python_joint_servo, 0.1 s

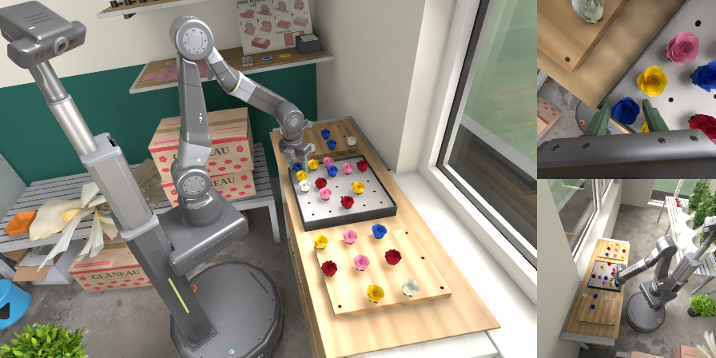R joints 14 23 108 4 42 -32, 417 -141 69, 11 3 -99, 26 -97 0, 52. Torso joints 456. Base. Camera -156 -852 751, 41 67 -62, 79 -60 -12
arm.servo_j([0.237, 0.404, 1.893, 0.076, 0.742, -0.554])
arm.gripper.move(0.052)
torso.move(0.456)
base.move(0.000, 0.000, 0.000)

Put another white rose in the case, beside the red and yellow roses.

arm.servo_j([0.231, 0.343, 1.858, 0.068, 0.836, -0.538])
